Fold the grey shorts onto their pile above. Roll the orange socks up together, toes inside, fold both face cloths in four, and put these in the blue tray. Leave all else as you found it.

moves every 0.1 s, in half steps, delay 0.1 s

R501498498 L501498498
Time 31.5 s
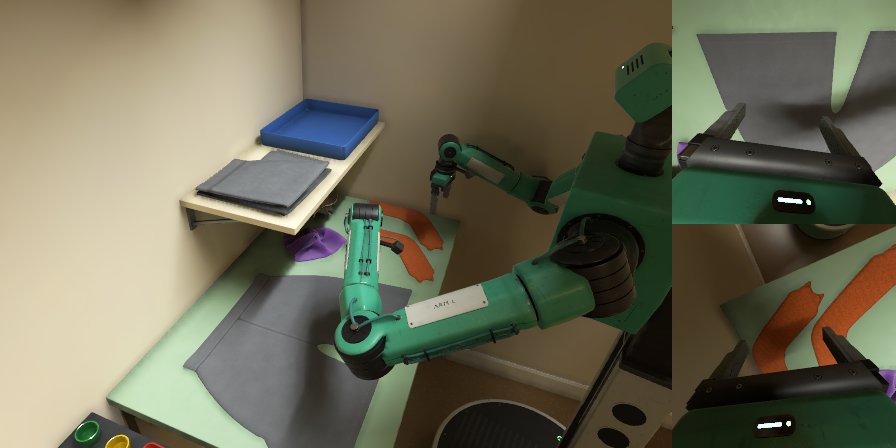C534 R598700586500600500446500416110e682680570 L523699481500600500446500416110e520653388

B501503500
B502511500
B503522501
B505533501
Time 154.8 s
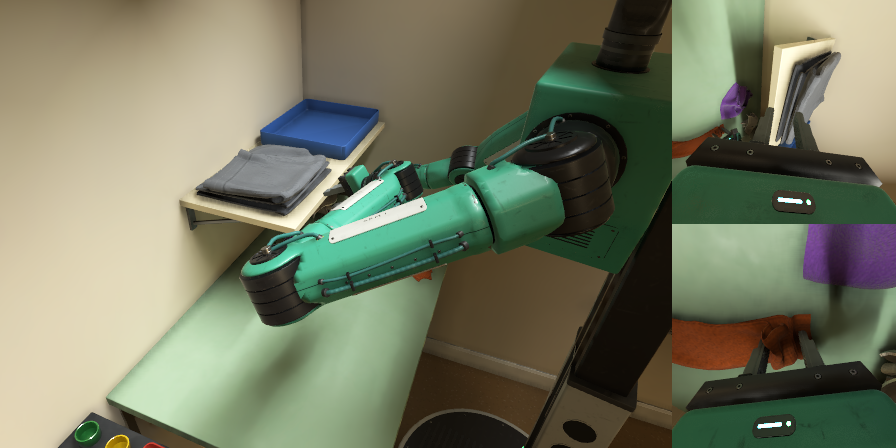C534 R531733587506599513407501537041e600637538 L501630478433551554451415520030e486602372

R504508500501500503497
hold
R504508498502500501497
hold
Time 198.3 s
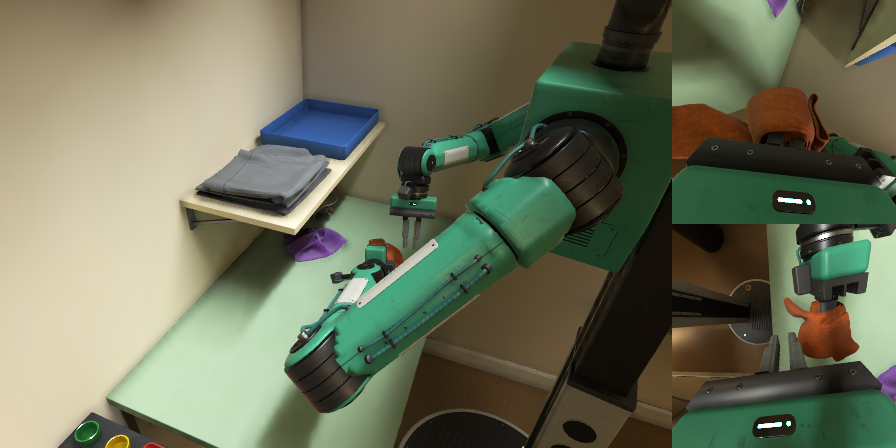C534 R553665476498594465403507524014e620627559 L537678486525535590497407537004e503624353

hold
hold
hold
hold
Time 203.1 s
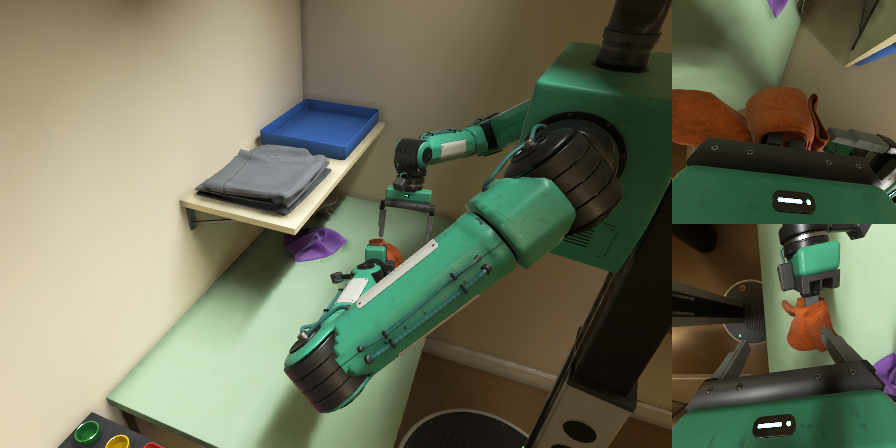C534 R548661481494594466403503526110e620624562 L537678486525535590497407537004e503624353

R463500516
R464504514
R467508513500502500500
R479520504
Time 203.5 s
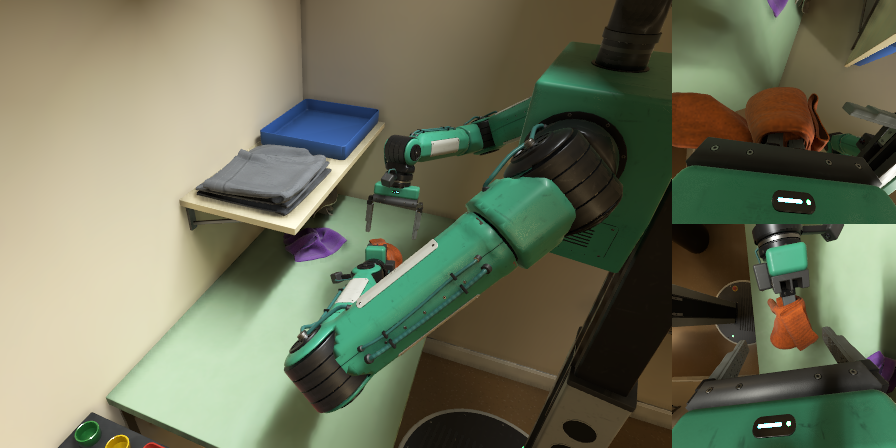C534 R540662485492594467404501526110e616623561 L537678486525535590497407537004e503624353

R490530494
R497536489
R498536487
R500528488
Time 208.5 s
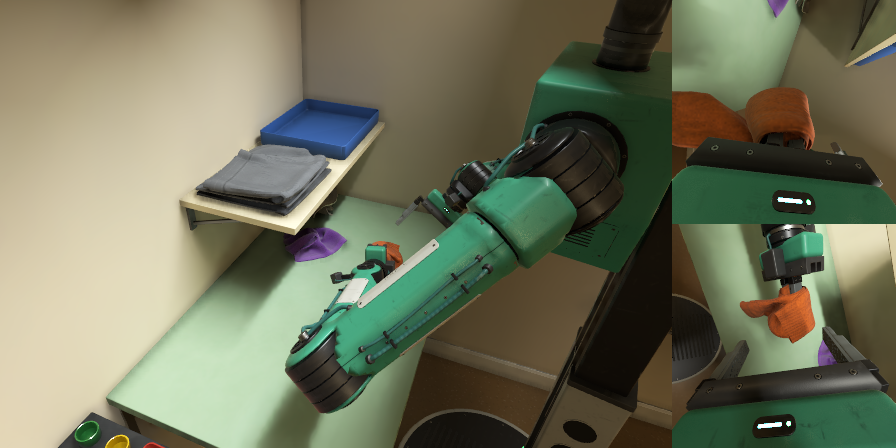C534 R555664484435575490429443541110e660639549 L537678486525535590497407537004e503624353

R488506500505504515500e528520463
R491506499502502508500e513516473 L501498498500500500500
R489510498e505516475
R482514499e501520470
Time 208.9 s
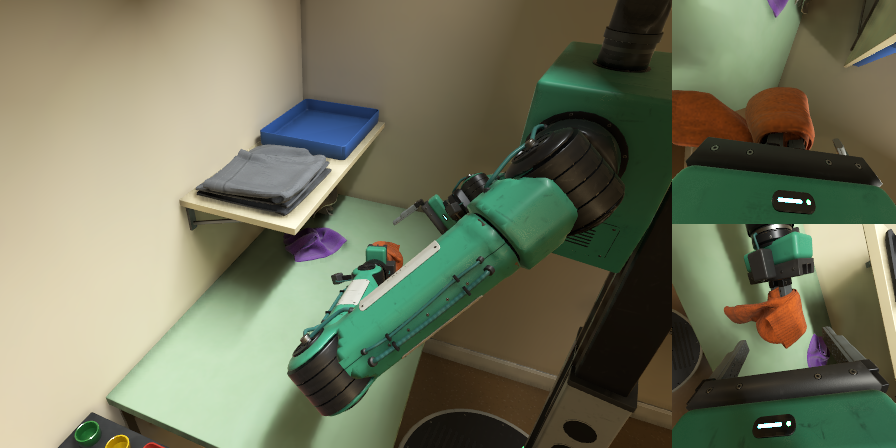C534 R552666484426567495437434542110e667644541 L537678486525534591496407536004e503624353

R479518497e498522464
R479522497e493518473
R479520497 L503498499
R478520499
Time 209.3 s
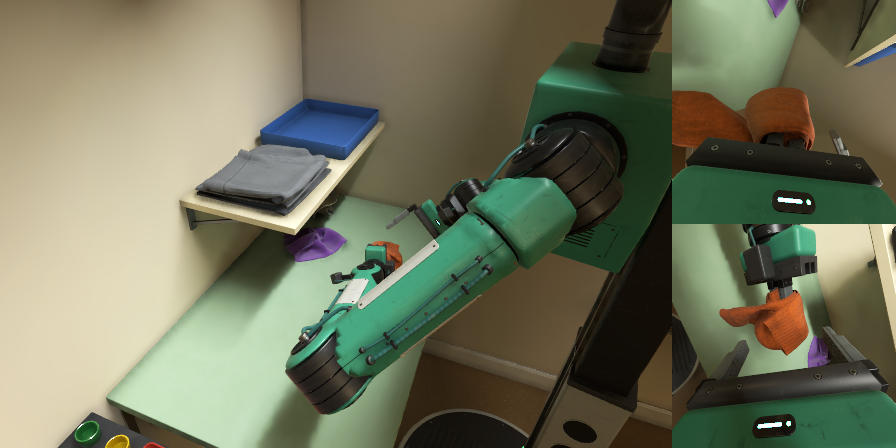C534 R548670484426567495438434542110e667648534 L537678486525534590496407536004e503624353

R475520499
R476520498
R478520499
R479520497
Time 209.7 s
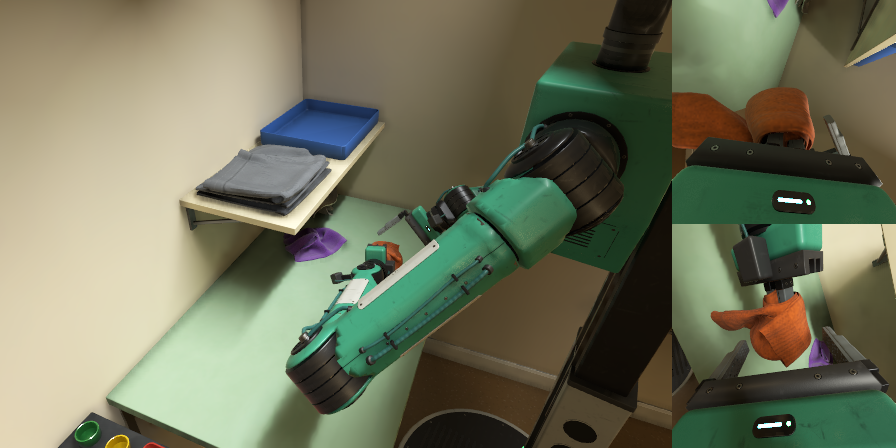C534 R542674483426567495438434542110e663650532 L537678486525534590496407536004e503624353

R478520499
R478520499e477506496
R478520499e477506496
R482516499e481504496
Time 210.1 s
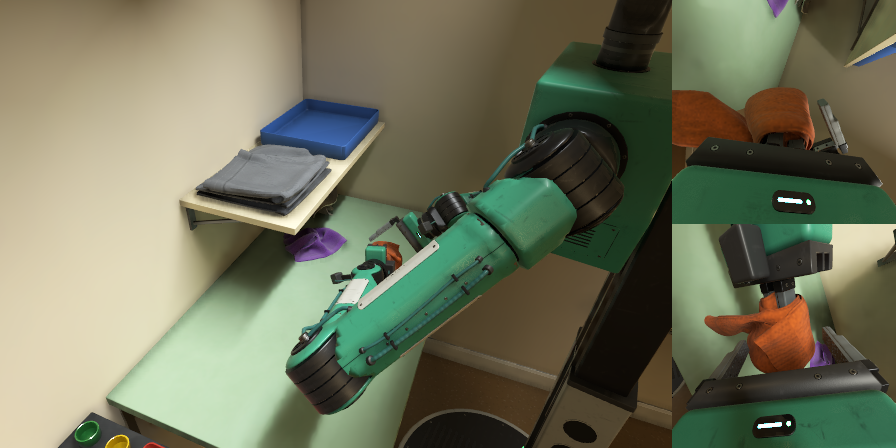C534 R537679483426567495438434542110e659652531 L537678486525534590496407536004e503624353

R490510497e489504496
Re494502499
hold
R502498501
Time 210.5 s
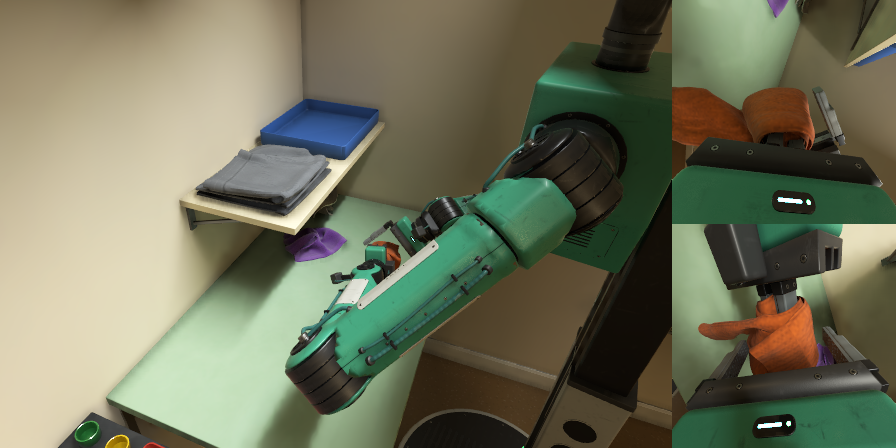C534 R534682483426567495438434542110e656653530 L537678486525534590496407536004e503624353

hold
hold
R503498499
hold
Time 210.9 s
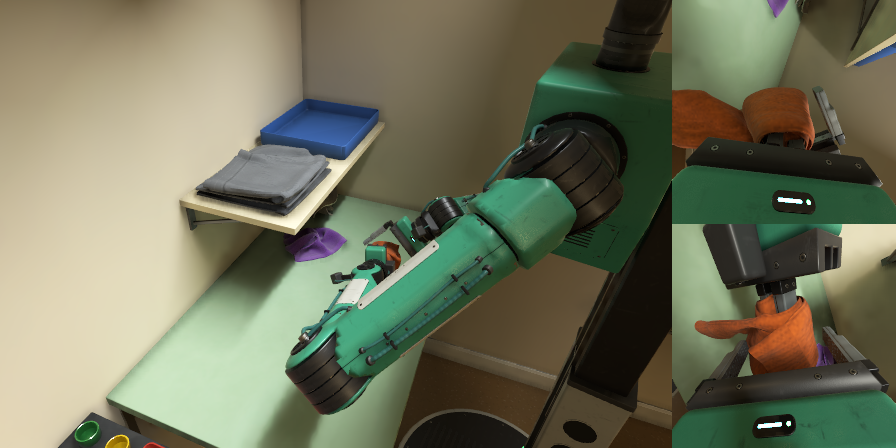C534 R534682483426567495438434542110e656653530 L537678486525534590496407536004e503624353

hold
hold
hold
hold
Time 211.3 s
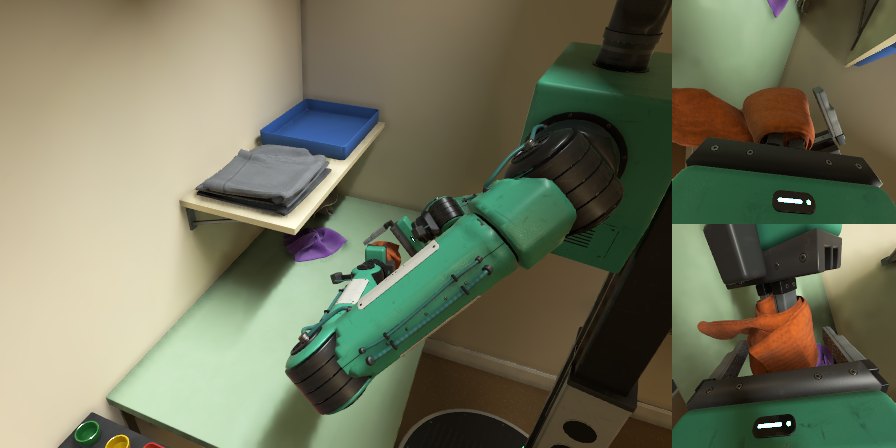C534 R534682483426567495438434542110e656653530 L537678486525534590496407536004e503624353

hold
hold
hold
hold
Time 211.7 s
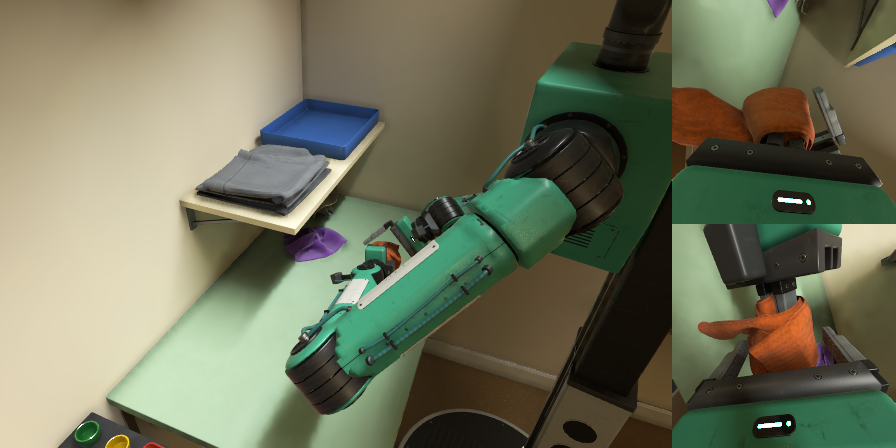C534 R534682483426567495438434542110e656653530 L537678486525534590496407536004e503624353

R503498499500502500497
hold
R503498499500500500497
hold
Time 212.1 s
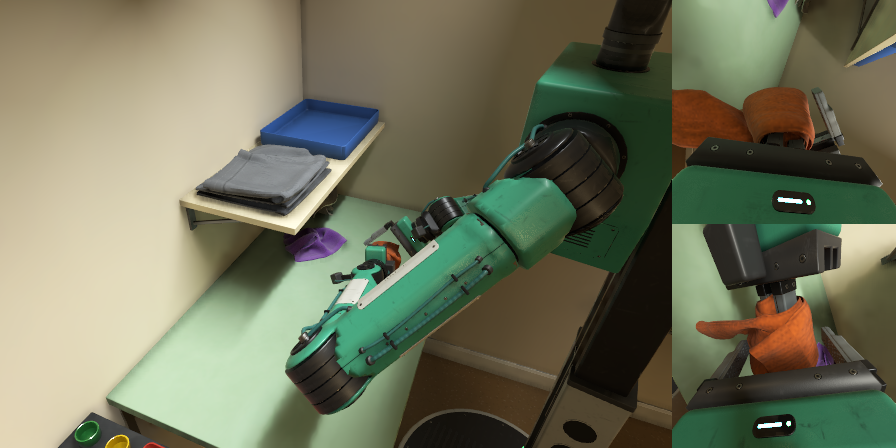C534 R534682483426567496438434543107e657653529 L537678486525534590496407536004e503624353

R500498500500500500497
hold
R503500499500500500497
hold
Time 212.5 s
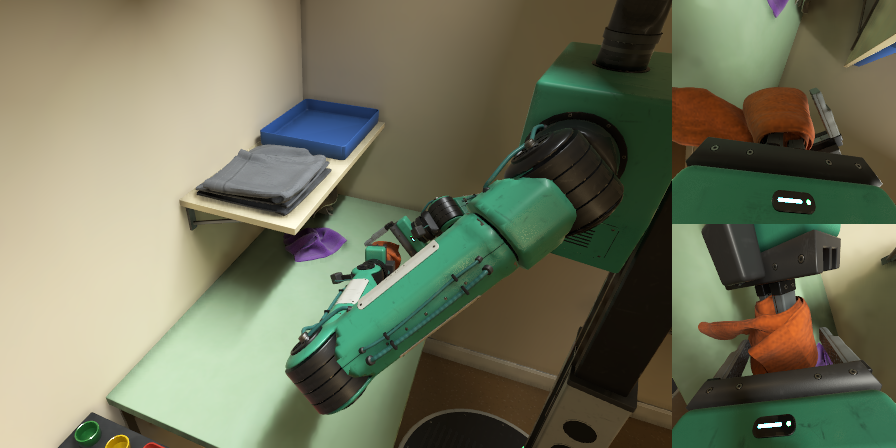C534 R534682483426567496438434542101e656653529 L537678486525534590496407536004e503624353

R503498499500500500497
hold
R501498498500500500497
hold
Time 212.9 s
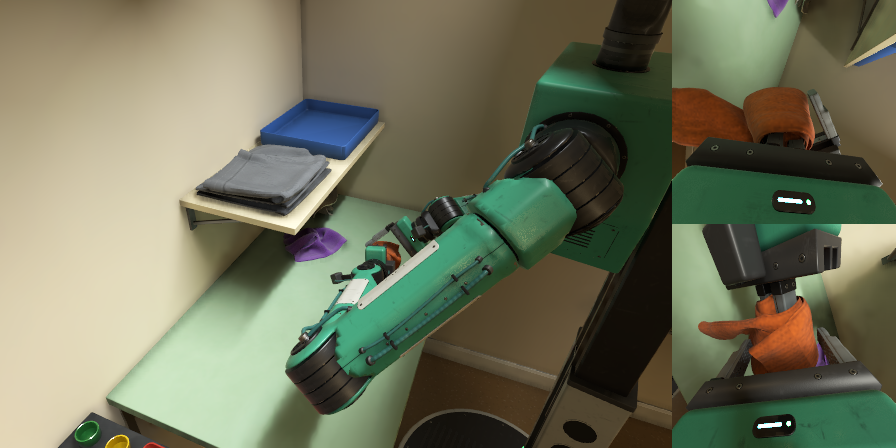C534 R534682483426567496438434542095e656653529 L537678486525534590496407536004e503624353

R503498499500500500497
hold
R502498501501500503497
hold
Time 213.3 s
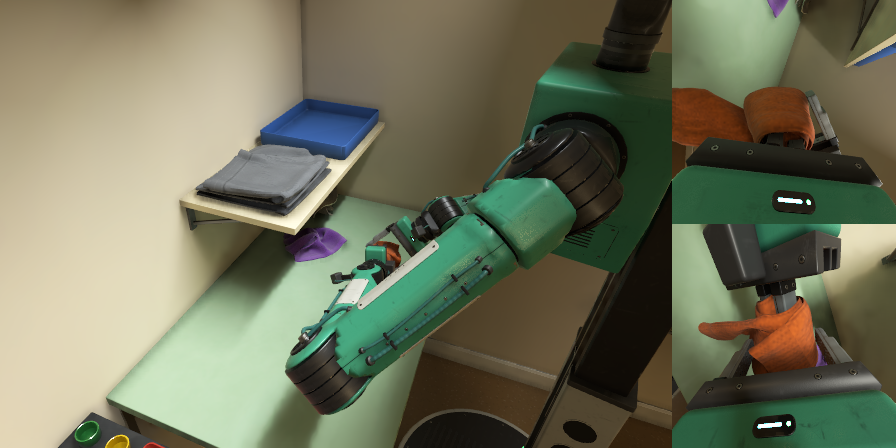C534 R534682483426567496438434542089e656653529 L537678486525534590496407536004e503624353

R503500499500500500497
hold
R503498499500500500497
hold
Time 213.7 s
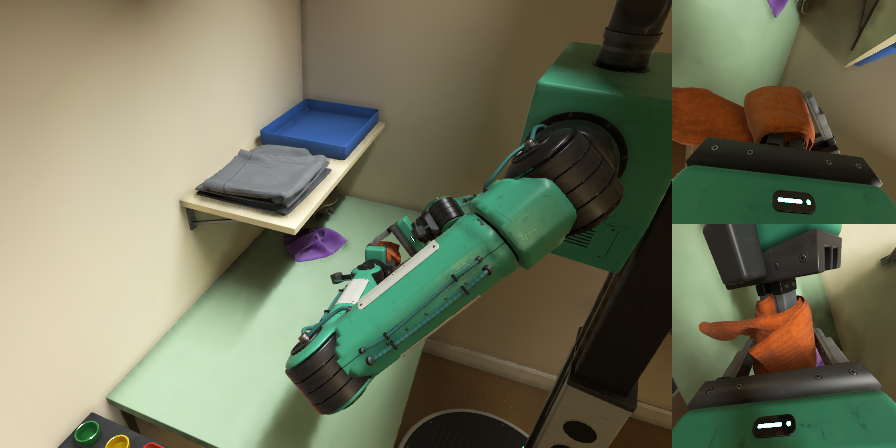C534 R534682483426567496438434542083e657653529 L537678486525534590496407536004e503624353

R503498499500500500497
hold
R501498498500500500497
hold
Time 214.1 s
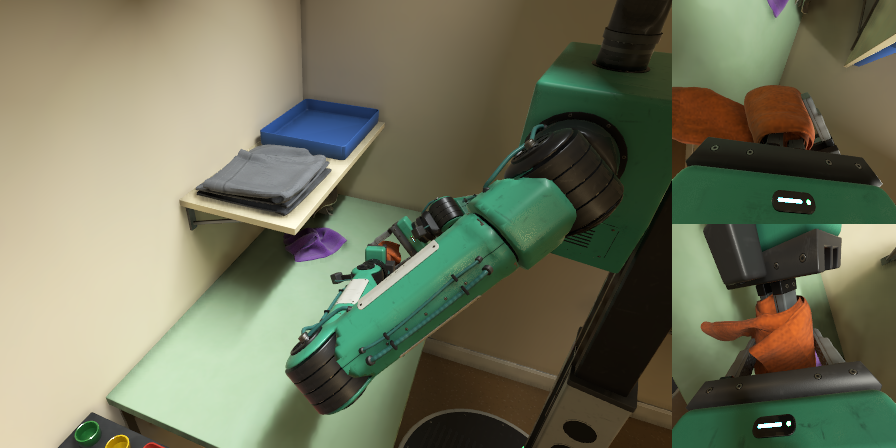C534 R534682483426567496438434542077e657653529 L537678486525534590496407536004e503624353

R502500501500500500497
hold
R503498499500500500497
hold
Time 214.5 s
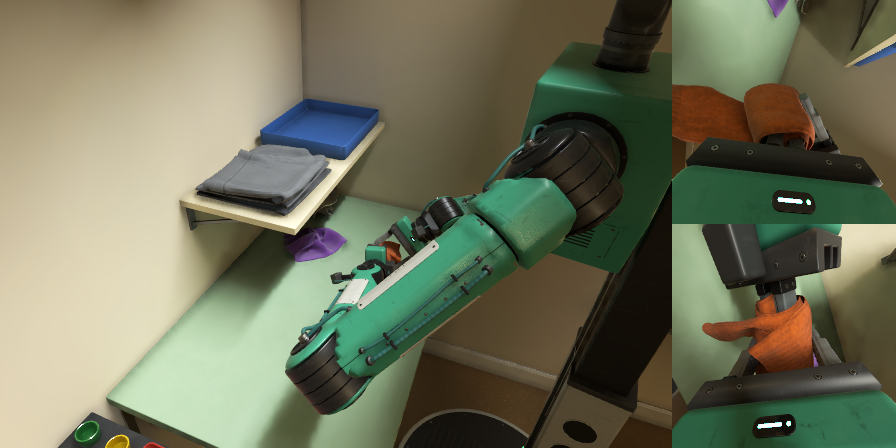C534 R534682483426567496438434542071e657653529 L537678486525534590496407536004e503624353

R501498498500500500497
hold
R503500499500500500497
hold
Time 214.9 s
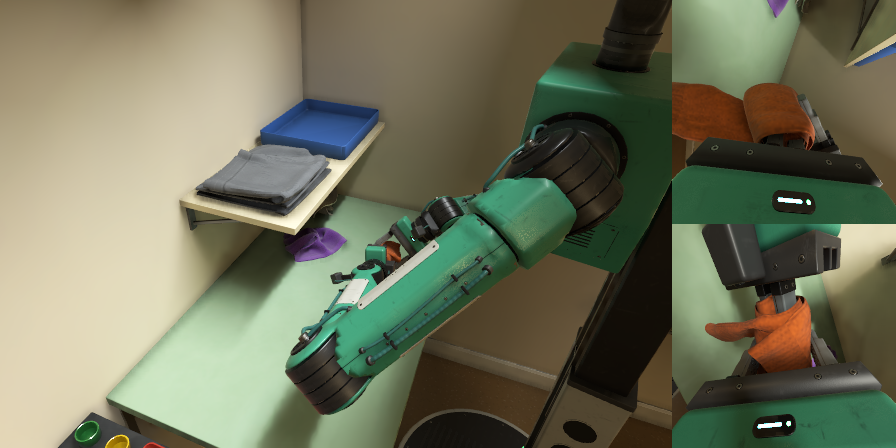C534 R534682483426567496438434542065e656653529 L537678486525534590496407536004e503624353

R503498499500500500497
hold
R503498499500500500497
hold
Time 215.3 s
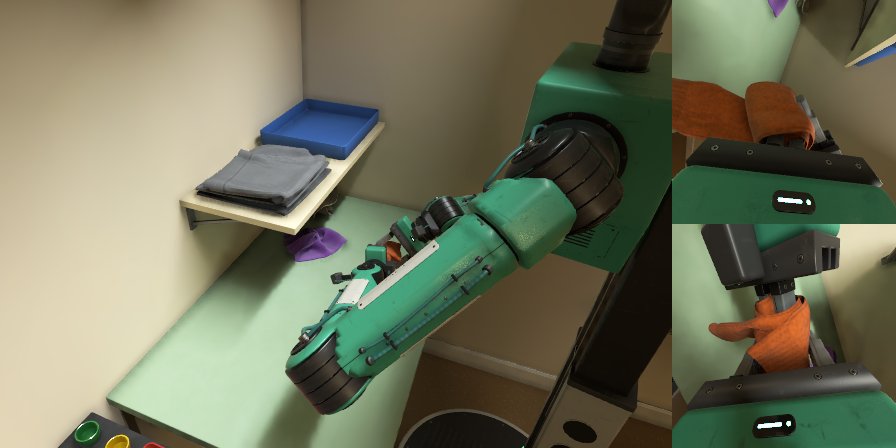C534 R534682483426567496438434543060e656653529 L537678486525534590496407536004e503624353

R503500499
hold
hold
hold
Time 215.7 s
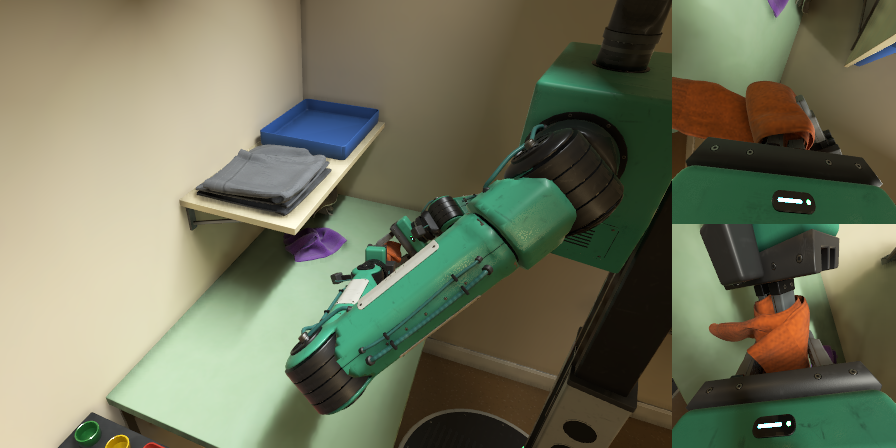C534 R534681483426567496438434543057e656653529 L537678486525534590496407537004e503624353

hold
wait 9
R503500499500500500497 L502498501500500500510
L502498501500500500508
R504500498500498500497
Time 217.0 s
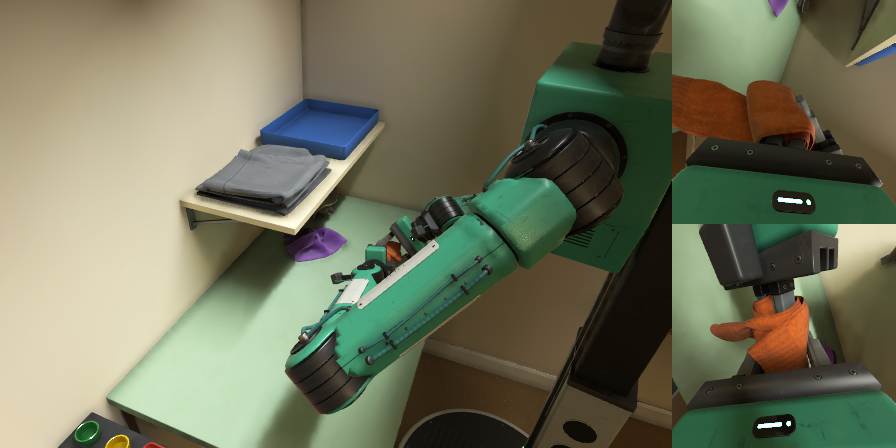C534 R534681483426567496438434543056e656653529 L537679486525535590496407537011e503624353

L500496500
L500496500
hold
hold
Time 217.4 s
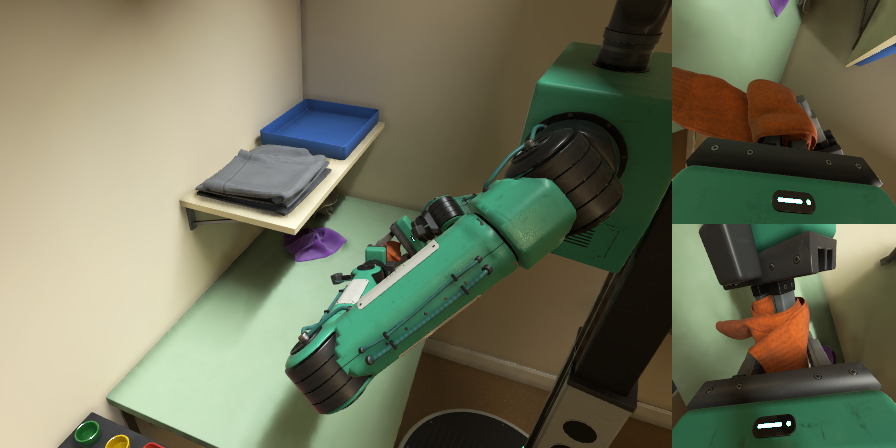C534 R534681483426567495438434542055e657653529 L537679486526535590496407537009e503624353

hold
R504502500
R505504503
R507506508
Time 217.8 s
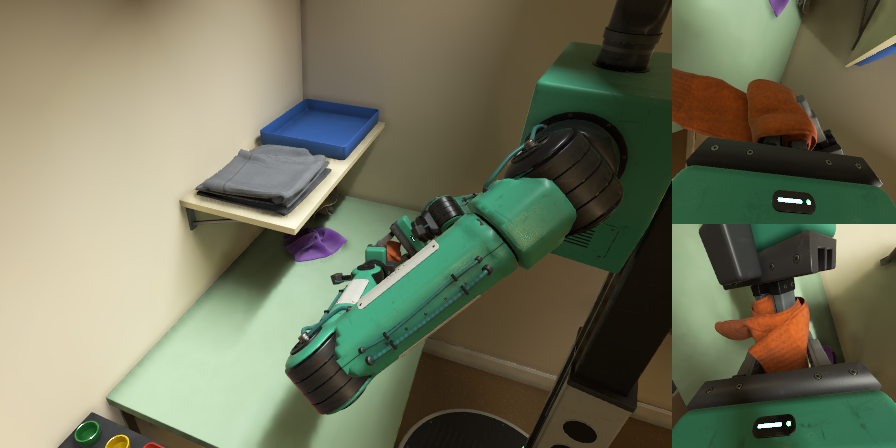C534 R534681483426567495438434542055e657653530 L537679486526535590496407537009e503624353

R508508514
R510508519e506490517
R511508520500502500497e508488518
R509508521e509490517
